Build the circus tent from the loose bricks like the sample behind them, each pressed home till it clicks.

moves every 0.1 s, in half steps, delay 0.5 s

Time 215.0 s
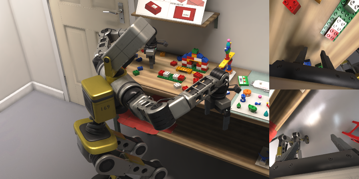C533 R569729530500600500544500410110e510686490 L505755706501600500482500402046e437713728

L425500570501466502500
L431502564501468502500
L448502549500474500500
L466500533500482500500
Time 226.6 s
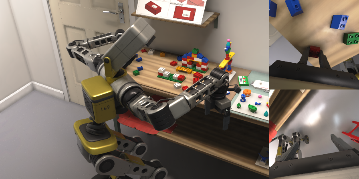C533 R569729530500600500544500410110e510686490 L466759717500600500509500400031e396721713

L588484453500526500500
L588484453499526498500
L588486453499526498500
L589486454499526498500
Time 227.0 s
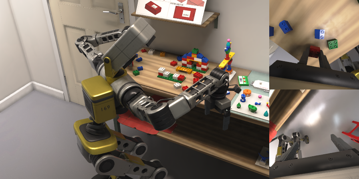C533 R569729530500600500544500410110e510686490 L480754710500600500494500400031e415717723

L588486453500526500500
L588486453502526499500e602476482
L587484454501524497500e595476474
L576486460499522498500e580486474
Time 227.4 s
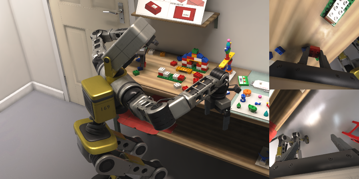C533 R569729530500600500544500410110e510686490 L500751699500600500474500403031e439711727

L561494469499518498500e562492476
L536512482500512500500
L513526494500506500500
L497534502
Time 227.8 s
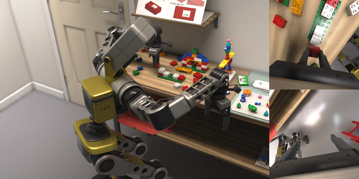C533 R569729530500600500545500410110e510686490 L520748688499600500456500410031e462707724

L491532505
L493518504
L498506501
hold
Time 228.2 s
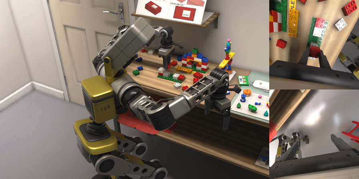C533 R569729530500600500544500410110e510686490 L531748683499600500446500416031e471707720

hold
hold
hold
hold
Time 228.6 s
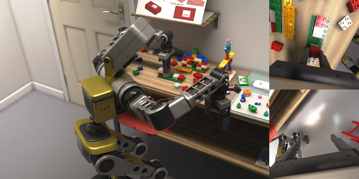C533 R569729530500600500544500410110e510686490 L530754683500600500445500416031e469709721

L498502501
L498506504
L498508504
L498508501
L497506502
L495506503
L498506501
L502508499
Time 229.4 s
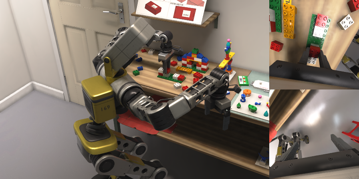C533 R569729530500600500544500410110e510686490 L529755684500600500445500416031e469709722

L502506499
L502504499500500500510
L502502499
hold
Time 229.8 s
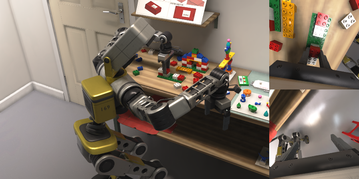C533 R569729530500600500544500410110e510686490 L529756684500600500445500416031e468710722

hold
L500496500
L500474500
L500456500
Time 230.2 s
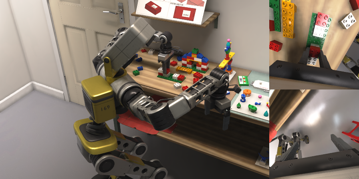C533 R569729530500600500545500410110e510686490 L529756684500600500445500416041e468710722

L500466500
hold
hold
L500500500500500500460
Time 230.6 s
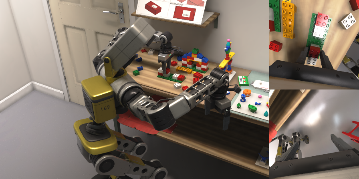C533 R569729530500600500545500410110e510686490 L529754684500600500446500416041e468709722

hold
hold
hold
L500502500
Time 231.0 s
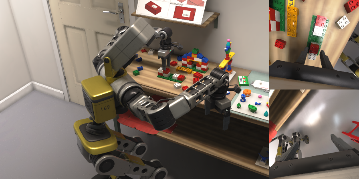C533 R569729530500600500544500410110e510686490 L529749684500600500445500416041e469707721

L500512500
L500522500
L500526500
L500528500
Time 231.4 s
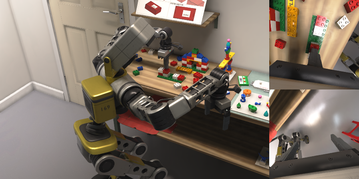C533 R569729530500600500544500410110e510686490 L529749684500600500445500416000e469707721

L500526500
L500522500
L500508500
L500492500
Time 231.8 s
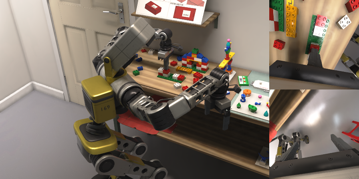C533 R569729530500600500544500410110e510686490 L529752684501600500445500416000e468708722

L500488500
hold
hold
hold
